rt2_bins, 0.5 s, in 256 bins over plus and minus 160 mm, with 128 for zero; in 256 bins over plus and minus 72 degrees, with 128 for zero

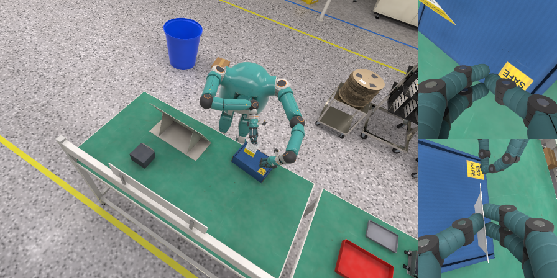R 489 100 205, 72 25 -64, 68 -43 60, 0, tips 0 -11 144, 12 2 146, -12 2 146. L 607 180 134, -19 -41 -89, -3 91 -42, 0, tips 0 6 146, 12 -6 146, -12 -5 146. Base. Camera 1456 -155 1464, -59 -2 -81, -18 98 10

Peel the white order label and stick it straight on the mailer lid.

0 155 143 126 124 125 125 255 128 129 128 128 128 128 128 128 128 129 123 128 115 130 117 255 128 126 127 128 129 127 128 129 127 128 128 128
